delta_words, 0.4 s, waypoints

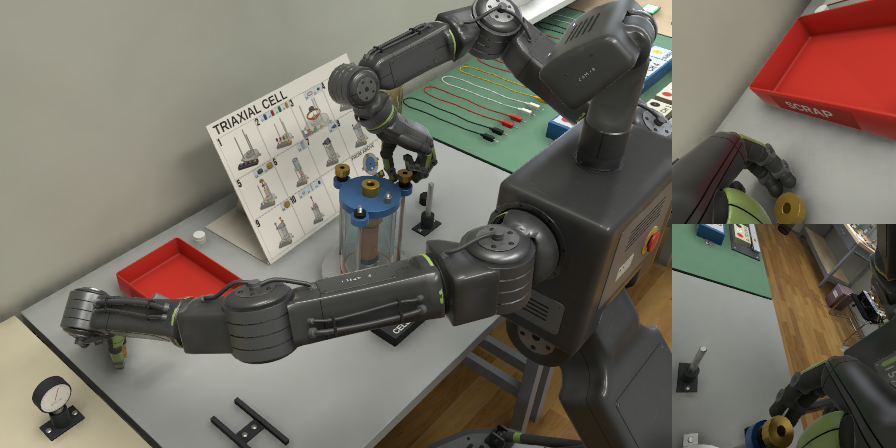R 130 736 1088, -1 100 1, 98 0 22, 24, tips 15 27 124, 24 66 126, 6 66 126, -10 40 66, -22 39 60. L -369 950 855, 1 100 0, 31 0 -95, 38, tips 15 -20 124, 24 -73 125, 6 -73 125, -10 -40 66, -22 -39 59. Base. Camera 965, 0 62 79, 100 -1 0

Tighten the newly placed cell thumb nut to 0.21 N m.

R left 1 down 1 cw 29 tipleft 1 close 18t502522493i498488496m500489495r500500497l501500497 L right 0 close 1t500500500i500500500m500500500r500500499l500500500
